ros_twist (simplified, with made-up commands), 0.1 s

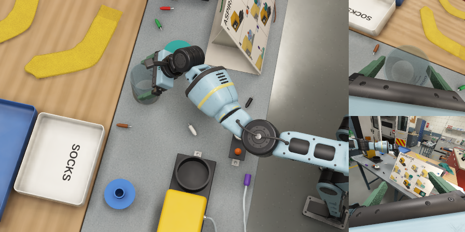R 308 -340 374, 72 63 -29, 69 -61 39, 110. L 792 221 95, 61 25 -75, 38 -92 1, 110. Base. Camera 381 831 1638, 16 -33 -93, -90 -43 -1

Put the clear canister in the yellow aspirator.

right_twist: {linear: {x: 0.000, y: 0.000, z: 0.000}, angular: {x: 0.00, y: 0.00, z: 0.00}}
right_gripper: {position: 0.110}
left_twist: {linear: {x: 0.000, y: -0.001, z: 0.000}, angular: {x: 0.00, y: 0.01, z: 0.09}}
left_gripper: {position: 0.086}
cmd_vel: {linear: {x: 0.000, y: 0.000}, angular: {z: 0.00}}
